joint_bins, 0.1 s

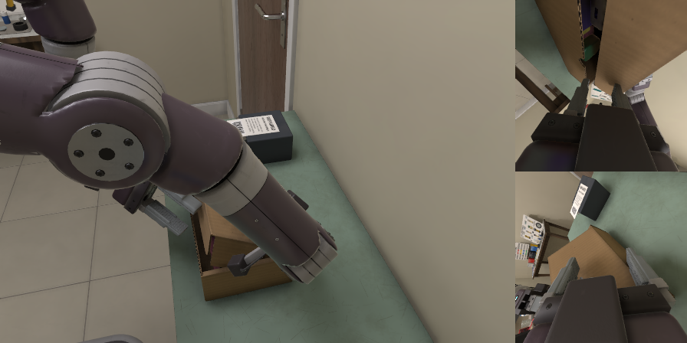R joints 2 85 15 47 -108 -65 84, 550 -12 105, 2 86 -50, 67 -39 -64, 90. L joints -20 40 79 71 -21 -74 107, 407 -17 118, 67 -60 -43, 54 0 84, 44. Torso joints 850. Base. Camera 425 -486 596, 17 75 -64, 97 -23 -1

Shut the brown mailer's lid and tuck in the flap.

128 126 130 130 129 129 125 240 129 127 126 128 128 131 129 87 128 128 128 128
